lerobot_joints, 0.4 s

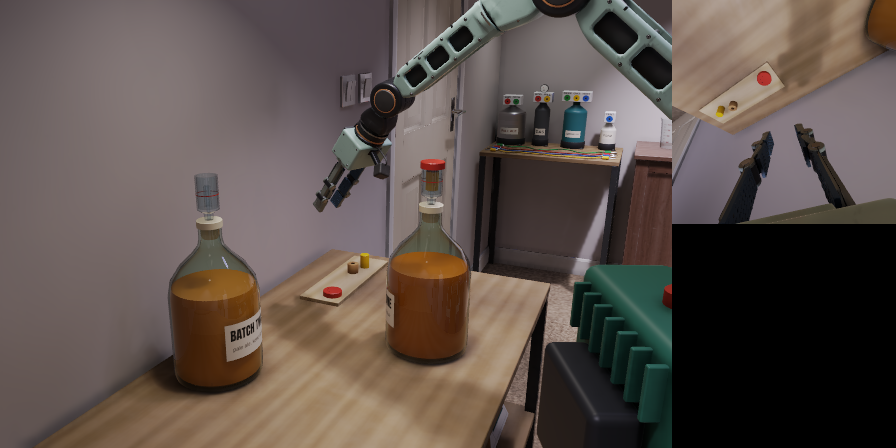R joints -5 42 -8 85 -4 18 16, 759 -38 247, 58 -11 -81, 20 98 1, 40. Torso joints 391. Base. Camera 47 1016 579, 53 -80 -29, -83 -55 -1
{"j1.pos": -4.6, "j2.pos": 41.7, "j3.pos": -7.9, "j4.pos": 85.0, "j5.pos": -4.3, "j6.pos": 17.8, "j7.pos": 15.5, "grip.pos": 29, "t1.pos": 391.2, "forward.pos": 0.0, "left.pos": 0.0, "turn_left.pos": 0.0}

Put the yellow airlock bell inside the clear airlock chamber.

{"j1.pos": -2.2, "j2.pos": 49.6, "j3.pos": -12.9, "j4.pos": 82.0, "j5.pos": -2.8, "j6.pos": 12.6, "j7.pos": 19.5, "grip.pos": 29, "t1.pos": 391.2, "forward.pos": 0.0, "left.pos": -0.1, "turn_left.pos": 0.0}
